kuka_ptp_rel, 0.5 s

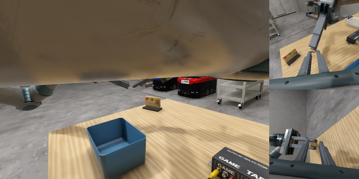R joints 84 13 -82 53 -36 75 -9, 694 103 221, -33 84 -44, 45 -27 -85, 36. L joints 47 41 -39 126 -135 67 -156, 672 123 205, 71 -51 -48, -60 -80 -5, 19. Torso joints 655. Base. Camera 303 -338 306, 66 72 -21, 73 -68 -7

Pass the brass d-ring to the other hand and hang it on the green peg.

R: PTP_REL {A1 8.02, A2 8.45, A3 -5.14, A4 11.68, A5 -7.89, A6 -5.39, A7 9.07}
L: PTP_REL {A1 9.12, A2 -10.00, A3 -3.55, A4 -19.86, A5 -2.59, A6 15.76, A7 9.60}
L: GRIP(16.7)
SET_torso({t1 1.0})
